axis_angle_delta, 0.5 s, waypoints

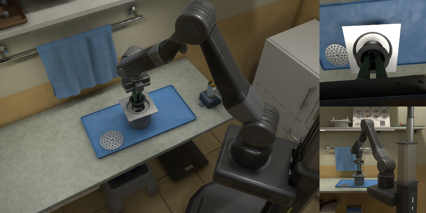R 574 -83 943, 0 0 -100, -67 -75 0, 11. Camera 139 747 1928, 25 -62 -75, -93 -36 -1

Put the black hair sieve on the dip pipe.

position: 0.0 0.0 -4.2; gripper: 0.0
